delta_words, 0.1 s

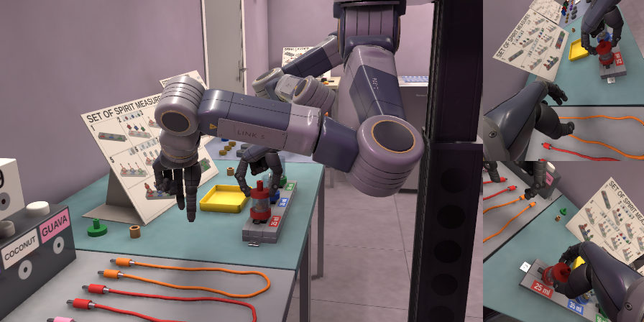R 29 348 941, -1 100 1, -97 -1 24, 37, tips 16 22 124, 24 73 125, 6 74 125, -10 43 56, -22 42 51. L -110 314 773, 0 100 -1, 27 0 -96, 46, tips 15 -16 124, 24 -77 125, 6 -77 125, -10 -40 66, -22 -39 60. Base. Camera 447, -1 28 96, 100 4 0

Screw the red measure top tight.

R right 1 tipaway 0 close 14t500499500i500501500m500501500r500500500l500500500 L right 0 open 1t500500500i500500500m500500500r500500499l500500500 B500500500
